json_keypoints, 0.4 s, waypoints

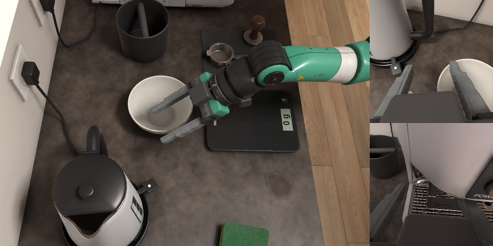R 336 -200 202, 84 0 -54, 0 -100 0, 80. L 498 291 136, 74 17 -65, 30 -95 10, 56. Camera 488 640 815, -5 -46 -89, -100 0 5
{"right": {"points": [234.7, -199.6, 266.5, 335.6, -149.6, 201.6, 335.7, -249.6, 201.6]}, "left": {"points": [408.7, 270.8, 213.4, 509.6, 255.2, 139.7, 486.6, 327.2, 132.2]}}

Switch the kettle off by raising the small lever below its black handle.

{"right": {"points": [234.8, -199.6, 266.5, 335.7, -149.6, 201.6, 335.7, -249.6, 201.6]}, "left": {"points": [406.7, 333.3, 171.4, 501.1, 334.5, 88.2, 460.6, 397.9, 77.7]}}
